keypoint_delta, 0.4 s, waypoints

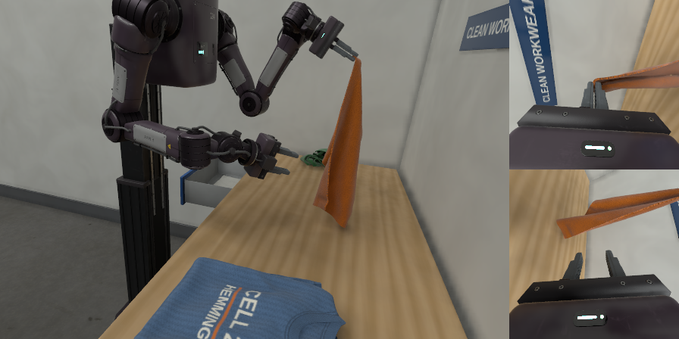R 116 287 819, 83 31 46, 35 -94 -1, 44. L 294 -5 986, 85 47 -25, -45 88 12, 3. Base. Camera 1372, 2 36 93, 100 -7 0

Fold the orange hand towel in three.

R500500500500500500500500500 L500500500502495499497503500 B500500500
